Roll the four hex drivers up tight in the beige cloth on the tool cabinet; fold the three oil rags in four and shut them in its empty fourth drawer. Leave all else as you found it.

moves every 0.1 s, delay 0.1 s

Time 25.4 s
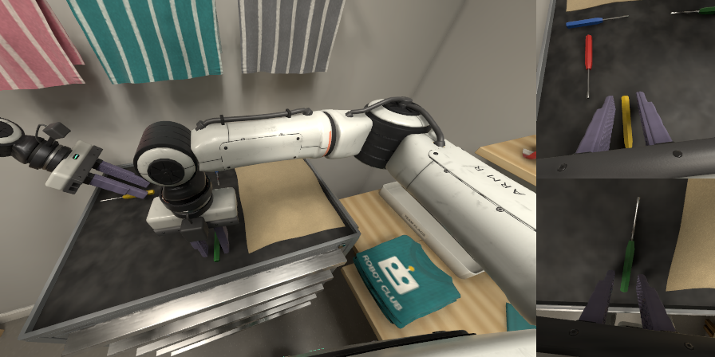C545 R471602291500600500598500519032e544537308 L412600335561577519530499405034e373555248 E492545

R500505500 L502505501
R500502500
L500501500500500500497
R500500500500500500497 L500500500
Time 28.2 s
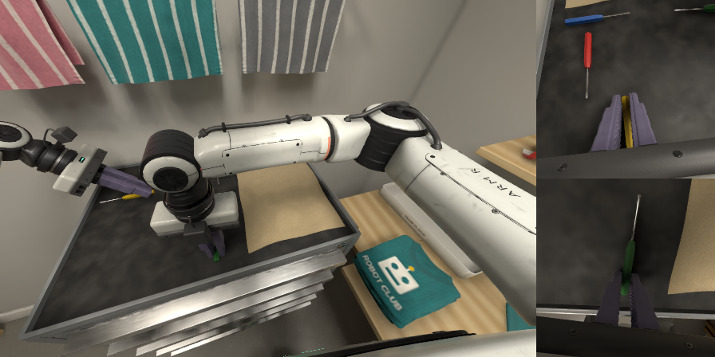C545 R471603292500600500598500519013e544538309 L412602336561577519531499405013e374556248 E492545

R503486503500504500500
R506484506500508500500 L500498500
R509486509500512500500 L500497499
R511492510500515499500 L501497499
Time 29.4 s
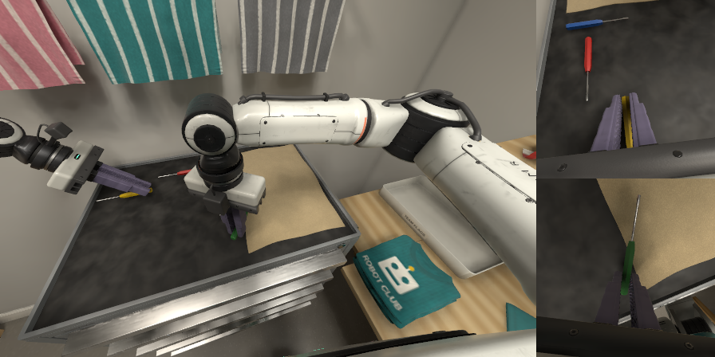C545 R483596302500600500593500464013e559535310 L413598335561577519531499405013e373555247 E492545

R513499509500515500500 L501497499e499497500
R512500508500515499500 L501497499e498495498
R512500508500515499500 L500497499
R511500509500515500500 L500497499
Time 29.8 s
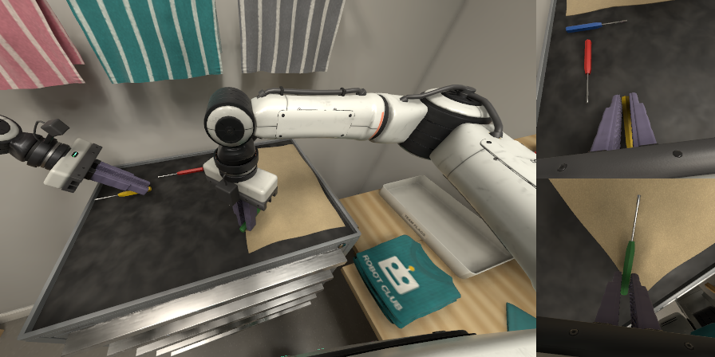C545 R488596306500600500585500447013e563533310 L413597334561577519530499405013e373553247 E492545

R511500508501515500500 L500497499
R511500507501515500500 L501497499
R510499507500514500500 L501497499
R509500507500514500500 L500497499
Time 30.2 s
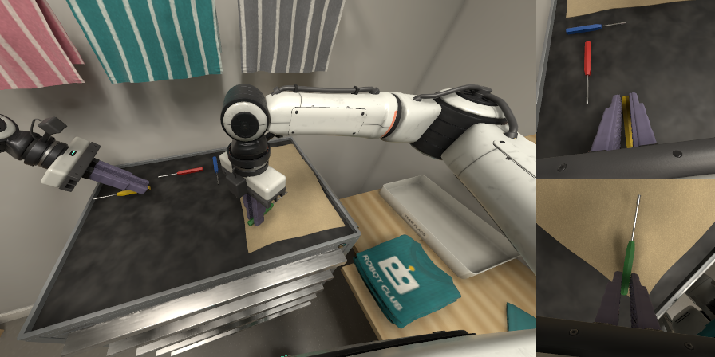C545 R494596310500600500568500427013e569533310 L413595334561577518530499405013e372553247 E492545

R508500506500515500500 L500497499
R507500505500515500500 L500497499501501500500
R506500505500515500500 L500497499
R505501504500513500500 L500497499
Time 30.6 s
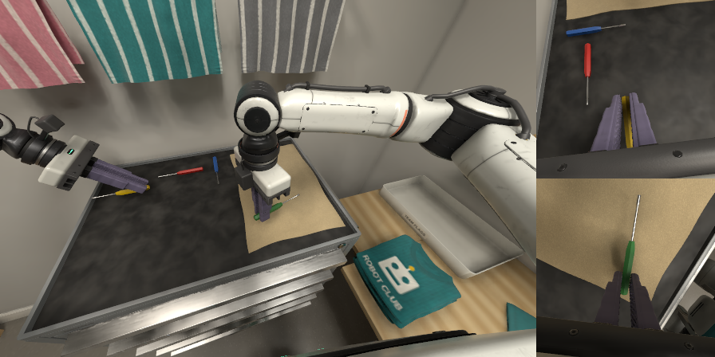C545 R497596312500600500550500413013e572533309 L413594333561577519529500404013e372552246 E492545

R504502504500510500500 L500497499
R504505503500508500500 L500497499
R503509503500507500500 L501497499
R502512502500506500500 L501497499
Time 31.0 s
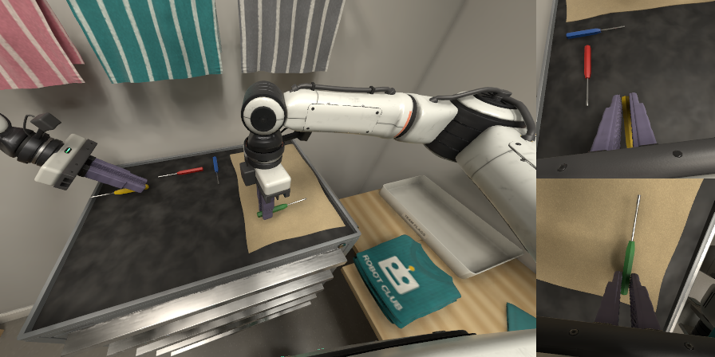C545 R499597314500600500536500407013e574535309 L413593333561577519529500404013e372552246 E492545

R502513502500505500500 L500497500
R502510501500503500500 L500498500
R501506501500502500507
L500499499
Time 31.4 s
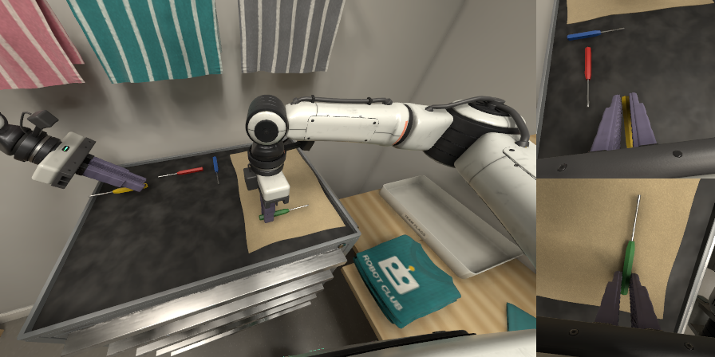C545 R500602314500600500529500404013e574537309 L413592333561577519529500404013e372552246 E492545

R500501500
L500500500
hold
hold
R500496500
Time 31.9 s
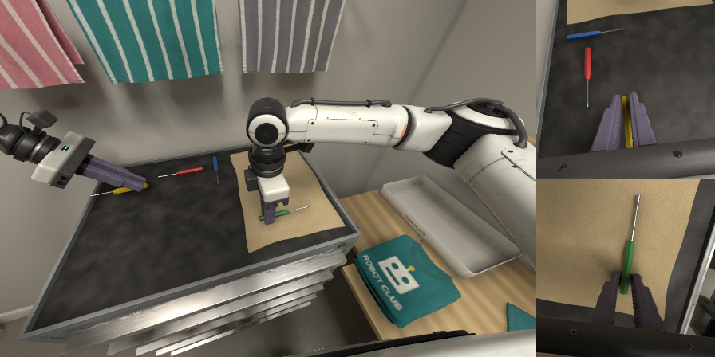C545 R500603314500600500529500404020e574537309 L413591333561577519529500404013e372552246 E492545

R500491500
R499485500
R499481501501500500500
R499482502503496500500
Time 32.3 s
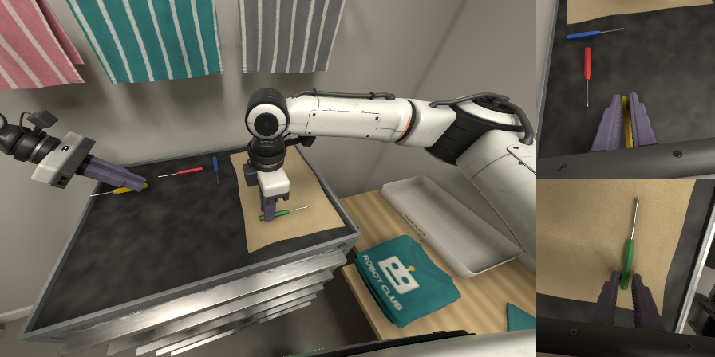C545 R499597315500600500529500404020e574534309 L413592333561577519529500404013e372552246 E492545

R498487504504490499504e496488500
R496490508505487499500
R493491511506486499506
R490491515507486499500
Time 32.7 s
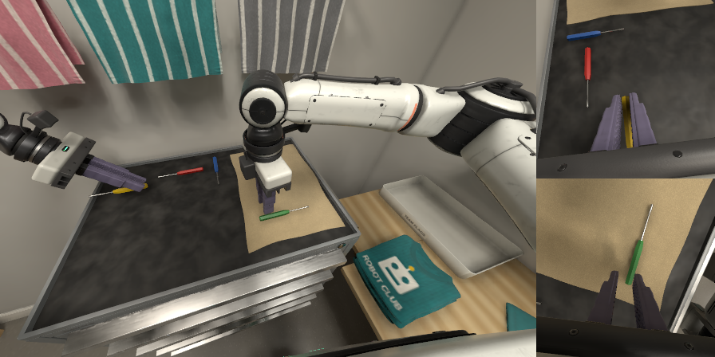C545 R498592318500600508545507411026e572530309 L413592333561577519529500404013e372552246 E492545

R489492518507486499500
R487493520506486500500
R486493522506486500505
R484494523507486499500
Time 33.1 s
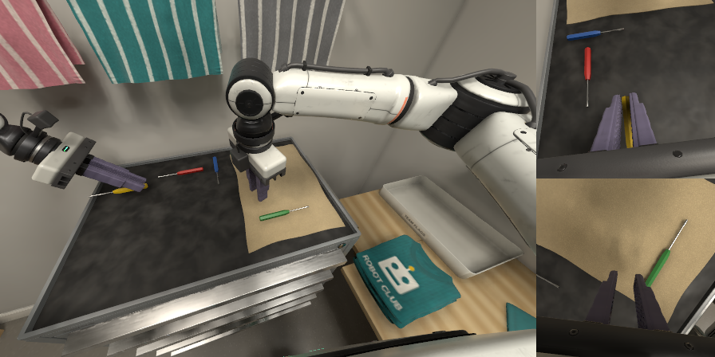C545 R492588326498598517563514424031e568528310 L413592333561577518529500404013e372552246 E492545

R484495524507486499500
R483495524507486500500
R483496524507486500504
R483497523507486499500e489497500
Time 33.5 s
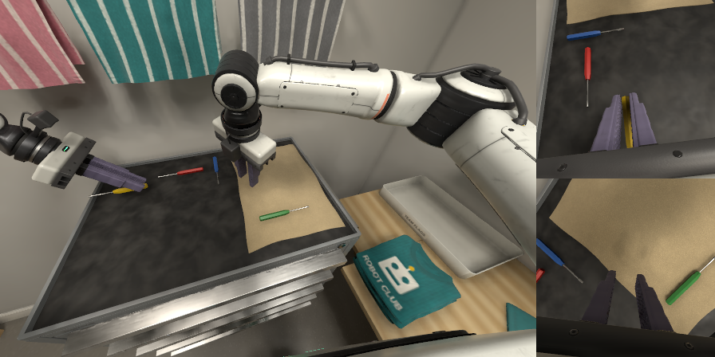C545 R484586337495596527578521441035e562527310 L413592333561577519529500404013e372552246 E492545

R484498522507486499500e490497500
R485499520507486499500e490498500
R486500519507487497500
R485499518508487496500
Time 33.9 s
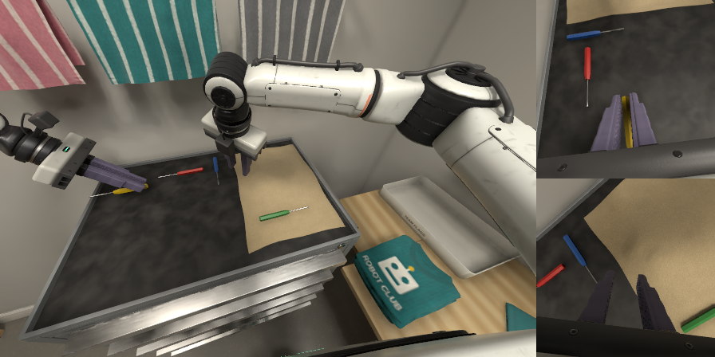C545 R478586346491593535589523461035e557527310 L413592333561577518529500404013e372552246 E492545

R485499518509487496500
R485501518508488495500
R485502518508488495500
R484503517508488495500
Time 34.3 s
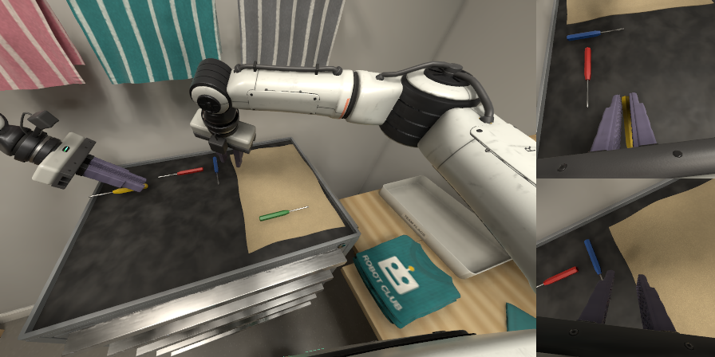C545 R471586354491589544596519482035e551527309 L413592333561577519529500404013e372552246 E492545

R484504517508488495500
R483504517508487495500
R483505518508487496500
R483505517509488496500
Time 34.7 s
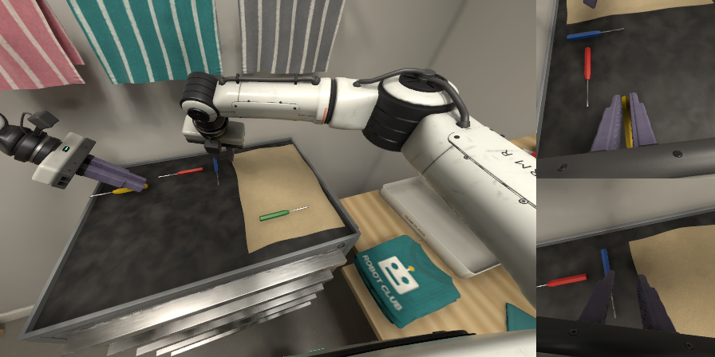C545 R464588362488584552599513503035e545529308 L413592333561577519529500404013e372552246 E492545

R482506517509488495500e485503497
R482507517508487495500e485503497
R482507516508488496500
R487505512506491497500
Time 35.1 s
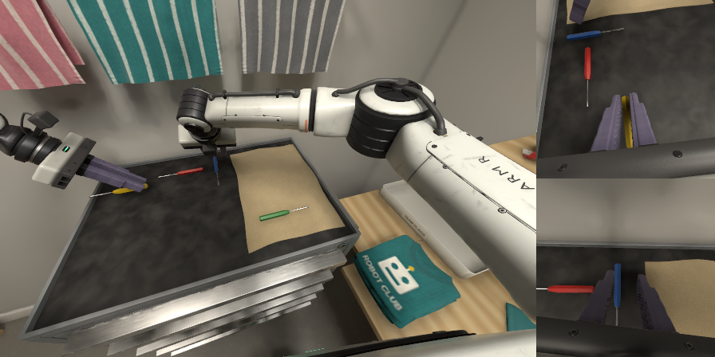C545 R457591368484579559598505520035e540530307 L413592333561577519529500404013e372552246 E492545

R492503507504495498500
R496501503502498499500
hold
hold
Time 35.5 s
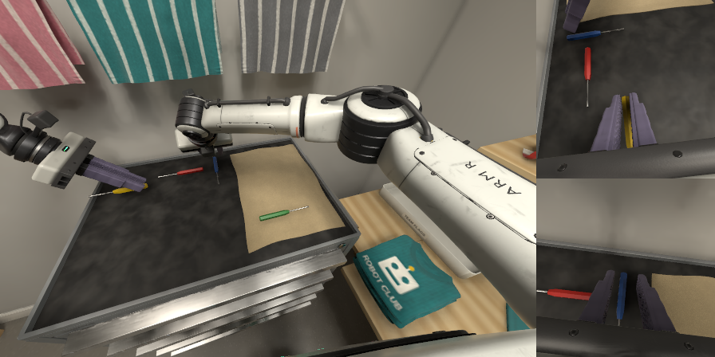C545 R453592371482576562596500527035e536531306 L413592333561577519529500404013e372552246 E492545

hold
R500502501
R500504502500499500500
R499508503
R498510504
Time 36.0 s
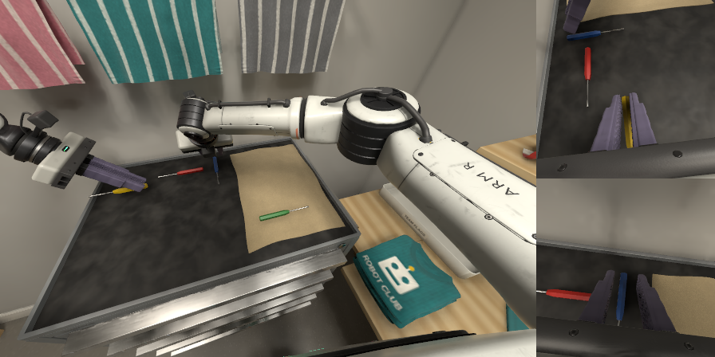C545 R453594372482576562596501528035e536533306 L413592333561577519529500404013e372552246 E492545

R497512504500499499500
R498512505500499499497
R498512505500499500500
R498511505500499500500
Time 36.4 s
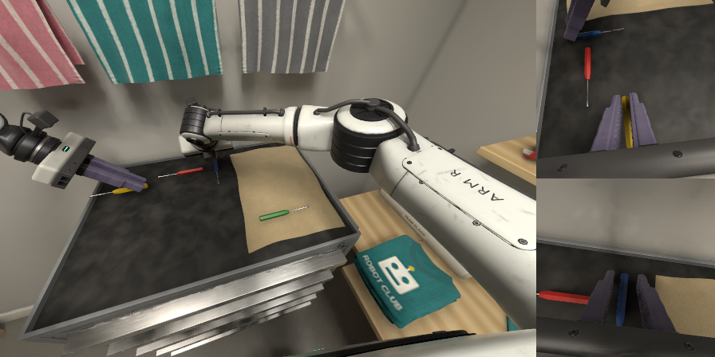C545 R452598374482577562596500529035e534535306 L413592333561577519529500404013e372552246 E492545

R498509503
R499505502500499500500
R500502501
hold
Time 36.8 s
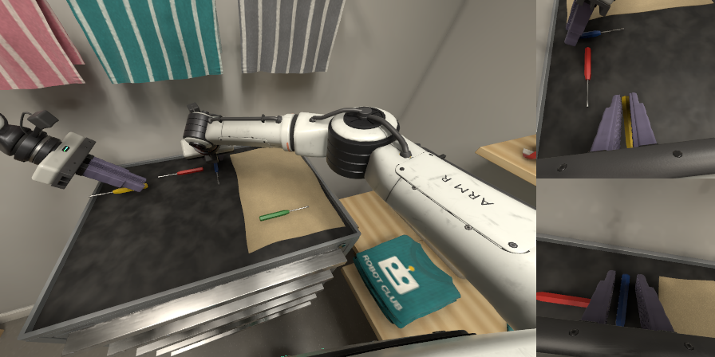C545 R452601375481577561595500530032e533538305 L413592333561577519529500404013e372552246 E492545

hold
R499500500500500500497
R500500500
hold
hold
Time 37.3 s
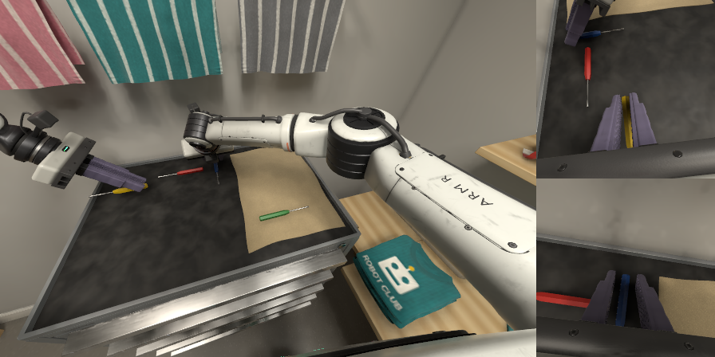C545 R452601375481577561595500530032e533538305 L413592333561577519529500404013e372552246 E492545

R500500500500500500497
hold
R500500500500500500497
hold
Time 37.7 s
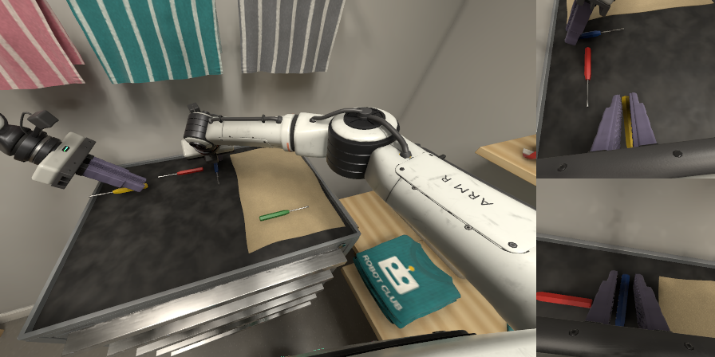C545 R452601375481577561595500530023e533538305 L413592333561577519529500404013e372552246 E492545

R500500500500500500497
hold
R500500500500500500497
hold
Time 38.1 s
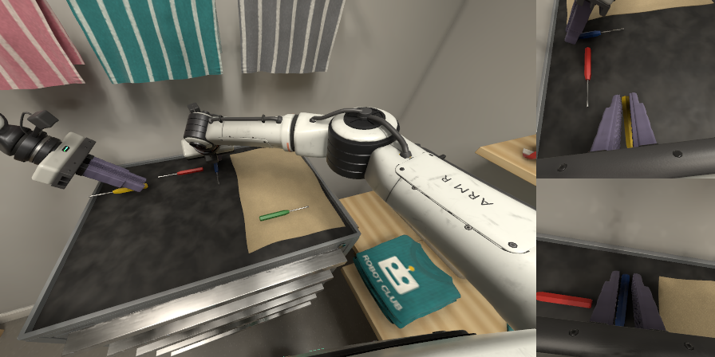C545 R452601375481577561595500530017e533538305 L413592333561577519529500404013e372552246 E492545

R500500500500500500497
hold
R500500500500500500497
hold
R500500500500500500497
R500500500500500500497
R500500500500500500497
R500500500500500500497
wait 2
R500495499
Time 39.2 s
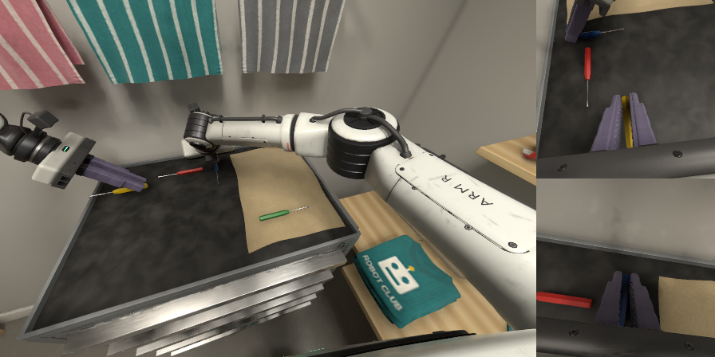C545 R452601375481577561595500530013e533538305 L413592333561577519529500404013e372552246 E492545

R500489498
R502482496500501499500
R503478493500500499500e505482501
R503484491500494500500
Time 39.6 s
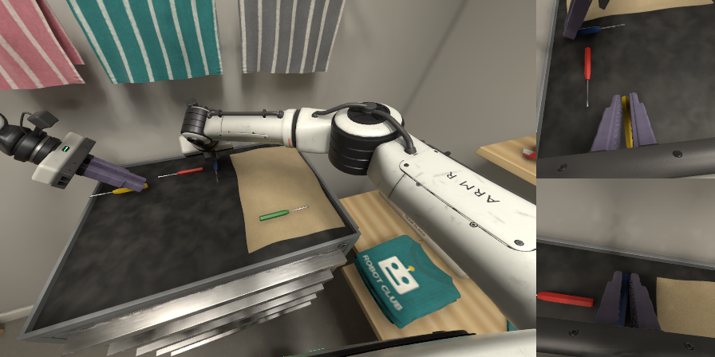C545 R452596374482577561595499530013e535533306 L413592333561577518529500404013e372552246 E492545

R504494490500488500500
R506499488499485500500
R508499486499484500500
R510499484499484500500
